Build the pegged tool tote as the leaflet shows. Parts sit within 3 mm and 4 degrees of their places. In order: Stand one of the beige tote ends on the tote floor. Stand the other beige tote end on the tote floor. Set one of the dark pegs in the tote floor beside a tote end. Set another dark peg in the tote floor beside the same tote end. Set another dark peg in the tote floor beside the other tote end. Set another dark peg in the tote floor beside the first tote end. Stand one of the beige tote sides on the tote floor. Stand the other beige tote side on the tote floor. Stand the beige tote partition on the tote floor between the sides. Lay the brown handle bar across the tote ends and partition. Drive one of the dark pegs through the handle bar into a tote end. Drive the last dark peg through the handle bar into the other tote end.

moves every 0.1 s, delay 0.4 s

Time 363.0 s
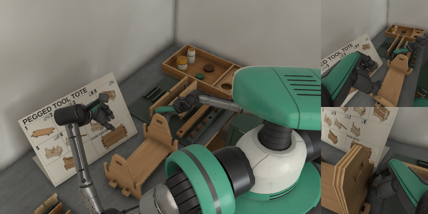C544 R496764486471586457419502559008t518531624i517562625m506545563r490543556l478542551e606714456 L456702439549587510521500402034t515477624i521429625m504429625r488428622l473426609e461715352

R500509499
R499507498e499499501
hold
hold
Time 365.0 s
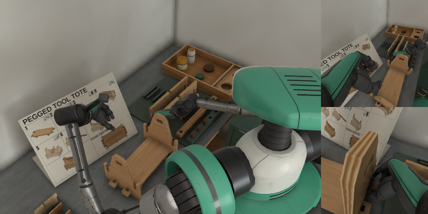C544 R495769485476590463419502559020t516522624i516571626m506544571r490541563l479539557e604714456 L456702439549587510521500402034t515477624i521429625m504429625r488428622l473426609e461716352

R521478516501508500500r500499501
R526485516500513500500
R527493514499516500500
R527498512500518500500
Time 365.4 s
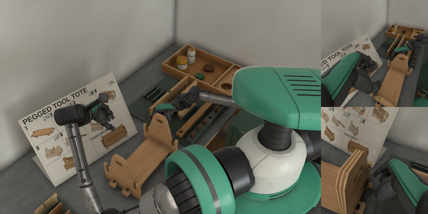C544 R498760489475590463420502559021t516522624i515572626m506544574r490541565l478539559e607712459 L456702439549587510521500402034t515477624i521429625m504429625r488428622l473426609e461716352

R527499511500518501500
R526499511500518501500
R526499512500518500500
R526499512500518500500
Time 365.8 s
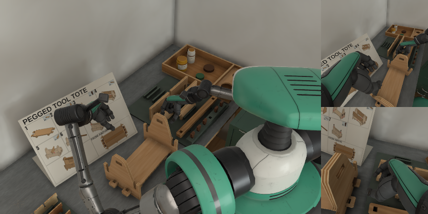C544 R509755496468590470434502575020t516522624i515572626m506543574r490540566l479539559e618711460 L456702439549587510521500402034t515477624i521429625m504429625r488428622l473426609e461716352

R526499512500518500500e518501494
R526500511500518500500
R526499511500518500500
R526500511500518500500
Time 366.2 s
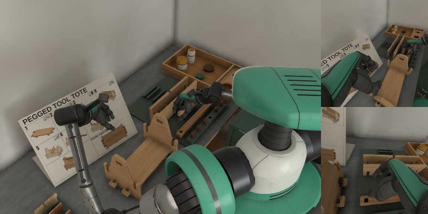C544 R521754502460590481457500590020t516522624i515572626m506543574r490540566l479539559e629713456 L456702439549587510521500402034t515477624i521429625m504429625r488428622l473426609e461716352

R526499512500518500500
R526499512500518500500
R525499512501518500500
R525500512501518500500
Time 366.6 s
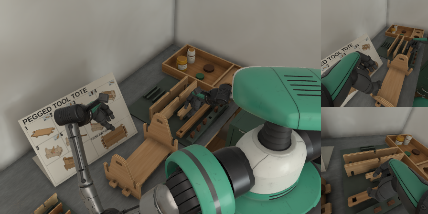C544 R532754507456589493483500599020t516522624i515572626m506543574r490540566l479539559e636714453 L456702439549587510521500402034t515477624i521429625m504429625r488428622l473426609e461716352

R526500512500518500500e507500496
R526499511500518500500e506499498
R525499511500518500500
R525500512500518500500
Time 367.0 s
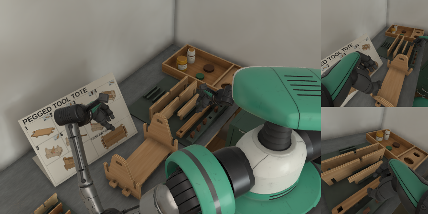C544 R544753512455589506511499599020t516522624i515572626m506543574r490540566l479539559e641715449 L456702439549587510521500402034t515477624i521429625m504429625r488428622l473426609e461716352

R525499512500518500500
R524503511500517500500
R522509511501517500500
R517514509501513500500
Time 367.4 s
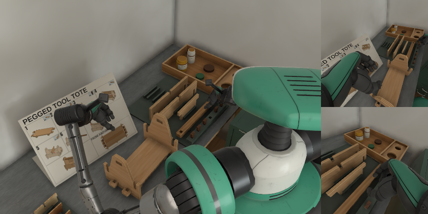C544 R555753518458589518537499593020t516522624i515572626m506543574r490540566l479539559e643715448 L456702439549587510521500402034t515477624i521429625m504429625r488428622l473426609e460716352

R509518504500507500500
R504514501
R501506500
hold
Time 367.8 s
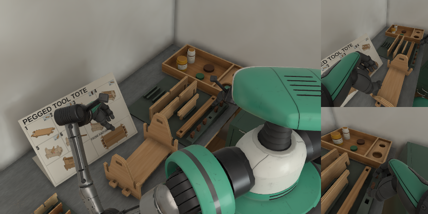C544 R565756523463588529560499580020t516522624i515572626m506543574r490540566l479539559e643717446 L456702439549587510521500402034t515477624i521429625m504429625r488428622l473426609e460716352

hold
hold
R500507500e499499501
R500515500e499500500
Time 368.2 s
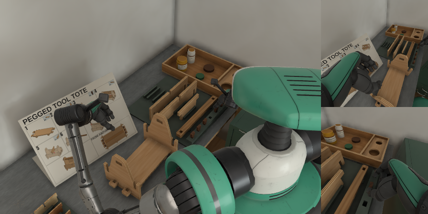C544 R567760524464588530563499578020t516522624i515572626m506543574r490540566l479539559e642719444 L456702439549587510521500402034t515477624i521429625m504429625r488428622l473426609e460716352

R500517500500499499500
R500516500
R500510500500500500500
hold
hold
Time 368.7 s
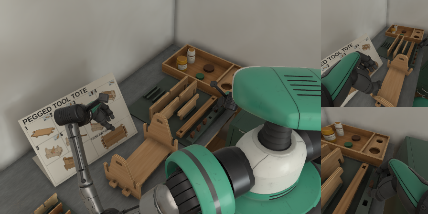C544 R567765524464588530562499578020t516522624i515572626m506543574r490540566l479539559e642719445 L456702439549587510521500402034t515477624i521429625m504429625r488428622l473426609e461716352

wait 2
Rt500502500i500497500
Rt500508500i500491500
Rt499506501i500493500
Rt500506499i501493498m500500499r500500499l500500499
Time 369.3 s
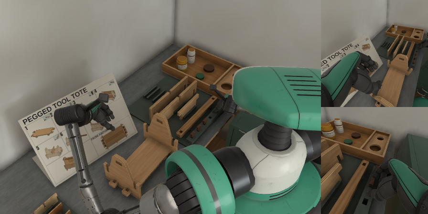C544 R567768524464589530562499578020t516522624i515572626m506543574r490540566l479539559e641720444 L456702439549587510521500402034t515477624i521429625m504429625r488428622l473426609e461716352

Rt499500500i500497500m499500500r500500501l500499500
Ri499500500
Rt501509498i501492498m500500499r500500499l500500499
Rt502518495i503484494m501500497r500500497l500500498
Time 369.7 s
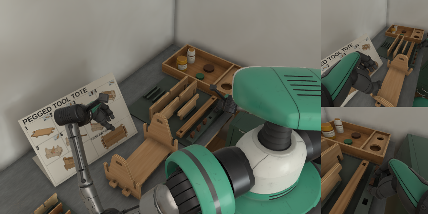C544 R567768524464589530562499578011t515528625i515565626m506543574r490540566l479539559e641720444 L456702439549587510521500402034t515477624i521429625m504429625r488428622l473426609e461716352

R500499500t503523493i504479492l501500497
R500494500t502521493i503479492m500500497r500500497l501501497
R501488500m500500497r500500497
R501484500m500500497r500500497l500500498
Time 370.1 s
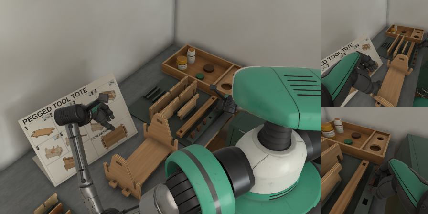C544 R567768524464589530562499578008t515529624i516562625m506543573r490540565l479539559e641720444 L456702439549587510521500402034t515477624i521429625m504429625r488428622l473426609e461716352

R500482500m500500497r500500497l500500498
R499483500
R500486500m500500497r500501497l500501498
R500492500
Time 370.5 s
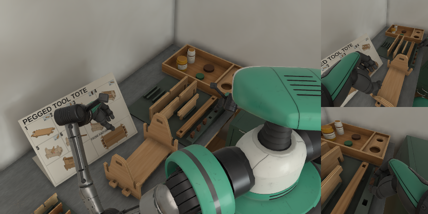C544 R567765524464589530562499578007t515531624i515562625m507543569r490540562l479540555e642719444 L456702439549587510521500402034t515477624i521429625m504429625r488428622l473426609e461716352

Rm500500497l500501498
Rm500501498r499501499
hold
R499499499500499500500
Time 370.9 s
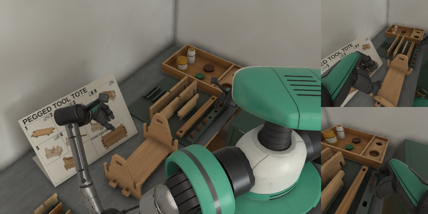C544 R567758524464589530562499578007t515531624i515562625m507543566r490540558l479540553e642718445 L456702439549587510521500402034t515477624i521429625m504429625r488428622l473426609e461716352

R494497495500495500500m500501499r500501499l500501499
R488495490500490500500
R483493486500485500500
R481493485499482500500e508492503
R480493484499481500500e508491504
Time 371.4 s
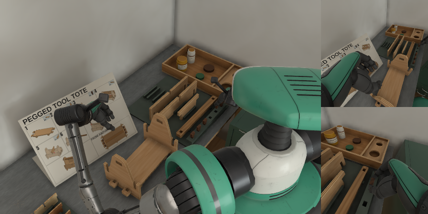C544 R567758523464589529561499579007t515531624i515562625m507544563r490541557l478541551e643718445 L456702439549587510521500402034t515477624i521429625m504429625r488428622l473426609e461716352

R479492484500481500500
R478494483500481500500
R479494483499481501500
R479495484499481501500
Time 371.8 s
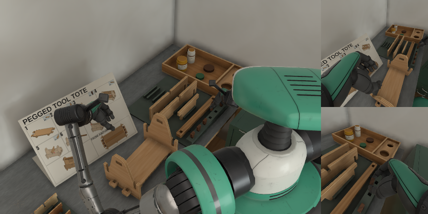C544 R559755517459589520541499591008t515531624i515562625m507545563r490542556l478542551e645716446 L456702439549587510521500402034t515477624i521429625m504429625r488428622l473426609e461716352

R478496484499481500500
R478497483499481500500
R478497483500481501500
R478498484500481501500
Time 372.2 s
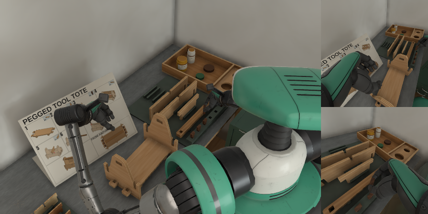C544 R550753510455589508517500599008t515531624i515562625m507545563r490542556l478542551e647714447 L456702439549587510521500402034t515477624i521429625m504429625r488428622l473426609e461716352

R478498484499481500500
R478499484499481500500
R478499484499481501500e491495510
R478499484499481501500
